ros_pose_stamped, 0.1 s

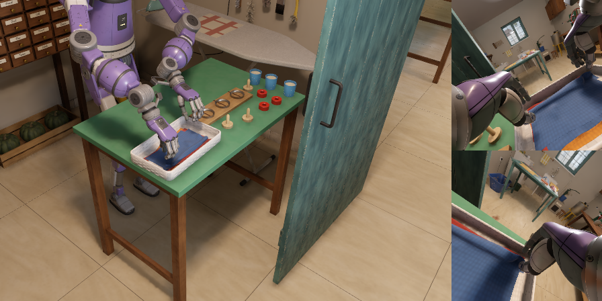R 647 -325 883, 0 0 -100, 100 2 0, 21, tips 15 29 124, 21 64 125, 4 65 125, -13 65 122. L 574 -127 898, 35 -13 -93, -94 -1 -35, 28, tips 15 -25 124, 21 -68 125, 4 -68 125, -13 -69 122. Base. Camera 1549 -1184 1853, -47 63 -61, 77 63 5
right_pose: {position: {x: 0.6472, y: -0.3254, z: 0.8827}, orientation: {x: 0.700, y: 0.714, z: 0.000, w: 0.002}}
right_gripper: {position: 0.0206}
right_thumb: {thumb_x: 0.0152, thumb_y: 0.0291, thumb_z: 0.1244}
right_index: {index_x: 0.0211, index_y: 0.0642, index_z: 0.1254}
right_middle: {middle_x: 0.0044, middle_y: 0.0652, middle_z: 0.1249}
right_ring: {ring_x: -0.0126, ring_y: 0.0650, ring_z: 0.1219}
left_pose: {position: {x: 0.5736, y: -0.1266, z: 0.8980}, orientation: {x: -0.691, y: 0.698, z: -0.173, w: 0.079}}
left_gripper: {position: 0.0283}
left_thumb: {thumb_x: 0.0152, thumb_y: -0.0250, thumb_z: 0.1245}
left_index: {index_x: 0.0210, index_y: -0.0682, index_z: 0.1253}
left_middle: {middle_x: 0.0044, middle_y: -0.0685, middle_z: 0.1254}
left_ring: {ring_x: -0.0128, ring_y: -0.0686, ring_z: 0.1217}
base: {forward: 0.0000, left: 0.0000, turn_left: 0.000}

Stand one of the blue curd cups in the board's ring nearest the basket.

right_pose: {position: {x: 0.6338, y: -0.3209, z: 0.8997}, orientation: {x: 0.700, y: 0.714, z: 0.000, w: 0.001}}
right_gripper: {position: 0.0209}
right_thumb: {thumb_x: 0.0152, thumb_y: 0.0283, thumb_z: 0.1243}
right_index: {index_x: 0.0209, index_y: 0.0646, index_z: 0.1253}
right_ring: {ring_x: -0.0126, ring_y: 0.0648, ring_z: 0.1218}
left_pose: {position: {x: 0.5695, y: -0.1109, z: 0.9157}, orientation: {x: -0.697, y: 0.698, z: -0.148, w: 0.070}}
left_thumb: {thumb_x: 0.0151, thumb_y: -0.0253, thumb_z: 0.1244}
left_index: {index_x: 0.0209, index_y: -0.0685, index_z: 0.1257}
left_ring: {ring_x: -0.0128, ring_y: -0.0687, ring_z: 0.1216}
base: {forward: -0.0001, left: 0.0000, turn_left: 0.000}
